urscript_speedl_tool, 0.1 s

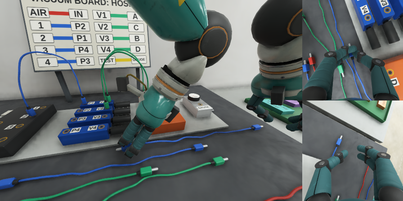R 316 167 208, 54 84 8, 56 -28 -78, 22, tips 0 -20 145, 12 19 146, -12 19 147. L -52 201 172, -52 85 -1, 17 12 98, 0, tips 0 7 143, 12 2 143, -12 -14 147. Base. Head 0 29. Camera 245, 0 48 88, 100 0 0

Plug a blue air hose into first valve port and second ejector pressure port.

speedl(in_tool([0.055, -0.072, 0.039, -0.17, 0.31, -0.02]), a=5) # right
rq_move(211) # right
set_thumb([0.000, 0.000, 0.000]) # right
set_index([0.000, 0.000, 0.000]) # right
set_middle([0.000, 0.000, 0.000]) # right
speedl(in_tool([-0.014, -0.021, -0.035, -0.12, -0.61, 0.17]), a=5) # left
rq_move(255) # left
set_thumb([0.000, 0.000, 0.000]) # left
set_index([0.000, 0.000, 0.000]) # left
set_middle([0.000, -0.009, 0.010]) # left
set_base([0.000, 0.000, 0.00])
set_head([0.00, 0.00])
